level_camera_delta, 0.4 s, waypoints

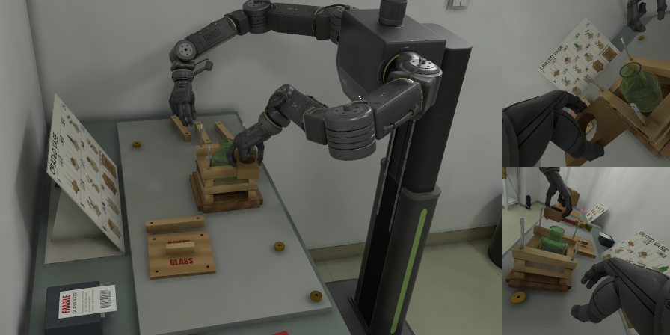R -141 773 1498, 25 96 -10, -21 -4 -98, 36, tips 13 15 105, 20 64 105, 5 64 105, -9 34 55, -18 33 50. L 25 751 1232, 0 100 0, 99 0 11, 51, tips 12 -6 105, 20 -70 105, 5 -70 105, -8 -35 48, -18 -34 44. Base. Camera 1788, 3 53 85, 100 -5 0

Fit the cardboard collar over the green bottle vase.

R518504573508539508501t500500500i500500500m500500500r500501499l500500499 L450446577500490500485t501487499i500507500m500506499r500499499l500500500 B500500500
